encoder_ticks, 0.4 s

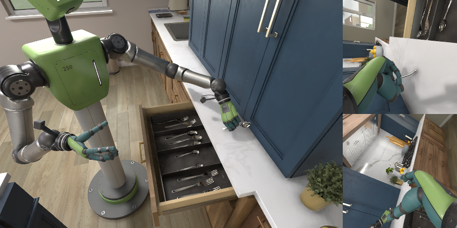R joints -4 21 -5 140 35 -37 96, 462 -112 401, 39 90 17, 92 -38 -11, 96, tips 15 -12 123, 21 106 124, 4 106 125, -13 107 122, -28 104 102. L joints 40 47 -28 76 67 -51 -69, 693 405 199, 53 30 -80, -50 87 0, 0, tips 16 -41 104, 19 -53 106, 7 -43 67, -9 -40 59, -21 -39 54. Camera 900 -269 866, -51 54 -67, 74 68 -1
2003,2290,1992,3637,2445,1632,3135,96,15,-12,123,21,106,124,4,106,125,-13,107,122,-28,104,102,2504,2577,1735,2914,2810,1464,1264,0,16,-41,104,19,-53,106,7,-43,67,-9,-40,59,-21,-39,54

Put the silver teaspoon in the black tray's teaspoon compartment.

2003,2289,1992,3637,2445,1632,3135,96,15,-12,123,21,106,124,4,106,125,-13,107,122,-28,104,102,2508,2593,1737,2966,2793,1437,1314,0,19,-45,101,20,-47,103,7,-44,63,-10,-41,57,-21,-40,52
